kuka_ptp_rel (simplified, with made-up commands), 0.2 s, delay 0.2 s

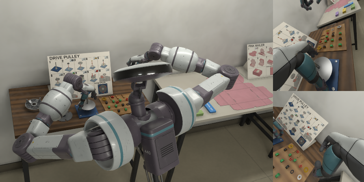R joints 127 88 -94 123 73 -61 38, 625 -421 217, 1 5 -100, 100 6 1, 24, tips 24 27 133, 25 89 135, 9 54 93. L joints 80 25 -55 107 62 -75 -6, 667 -92 75, 2 -2 -100, -34 94 -3, 119, tips 21 14 152, 30 -130 153, 6 -130 155. Torso joints 420. Camera -622 759 1326, 58 -57 -59, -62 -77 13

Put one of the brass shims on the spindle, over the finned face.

R: PTP_REL {A1 -0.92, A2 0.43, A3 -0.34, A4 -0.59, A5 -0.33, A6 1.26, A7 -0.80}
R: GRIP(23.5)
L: PTP_REL {A1 0.57, A2 3.20, A3 2.27, A4 -0.93, A5 4.56, A6 -0.80, A7 -4.42}
